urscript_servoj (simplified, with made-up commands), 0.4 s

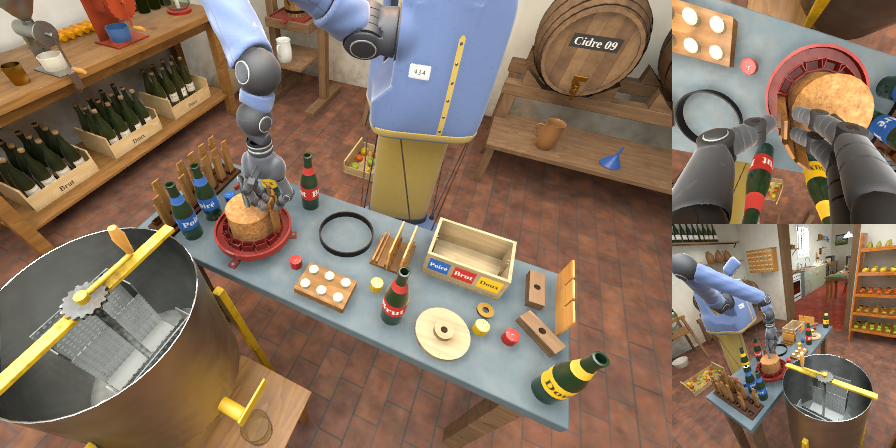R joints -32 134 19 124 -54 19 -116, 606 -426 178, -3 -1 -100, -9 -100 2, 18, tips 0 -21 177, 15 20 179, -15 20 178. Torso joints 609. Base. Camera 1216 -144 824, -65 -10 -75, -17 99 1
servoj([-0.5671, 2.3346, 0.3317, 2.1566, -0.9412, 0.3299, -2.0189])
rq_move(224)
set_thumb([0.000, -0.021, 0.177])
set_index([0.015, 0.020, 0.179])
set_middle([-0.015, 0.020, 0.178])
set_torso([0.609])
set_base([0.000, 0.000, 0.0000])

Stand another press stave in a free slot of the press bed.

servoj([-0.5473, 2.3340, 0.3368, 2.1564, -0.9561, 0.3489, -2.0216])
rq_move(222)
set_thumb([0.000, -0.022, 0.177])
set_index([0.015, 0.021, 0.179])
set_base([0.000, 0.000, -0.0001])
